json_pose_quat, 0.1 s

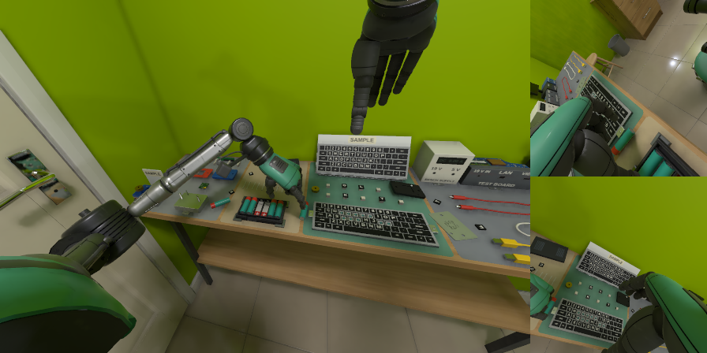R 494 51 338, 0 0 -100, 100 0 0, 96, tips 15 -12 123, 21 106 124, 4 106 125, -13 107 122, -28 104 102. L 513 188 78, 18 -1 -98, 8 100 1, 54, tips 15 0 124, 15 -94 125, 6 -44 74, -10 -40 66, -21 -39 59. Base. Camera 167 42 449, 69 41 -60, 45 -89 -9
{"right": {"position": [0.494, 0.051, 0.338], "rotation": [0.001, 0.707, 0.707, 0.000], "gripper": 0.096, "thumb": [0.015, -0.012, 0.123], "index": [0.021, 0.106, 0.124], "middle": [0.004, 0.106, 0.125], "ring": [-0.013, 0.107, 0.122], "little": [-0.028, 0.104, 0.102]}, "left": {"position": [0.513, 0.188, 0.078], "rotation": [0.090, 0.039, 0.995, 0.000], "gripper": 0.054, "thumb": [0.015, 0.000, 0.124], "index": [0.015, -0.094, 0.125], "middle": [0.006, -0.044, 0.074], "ring": [-0.010, -0.040, 0.066], "little": [-0.021, -0.039, 0.059]}, "base": [0.000, 0.000, 0.000]}

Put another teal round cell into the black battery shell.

{"left": {"position": [0.519, 0.186, 0.079], "rotation": [0.100, 0.121, 0.988, -0.007], "thumb": [0.015, 0.001, 0.125], "index": [0.016, -0.094, 0.125]}}
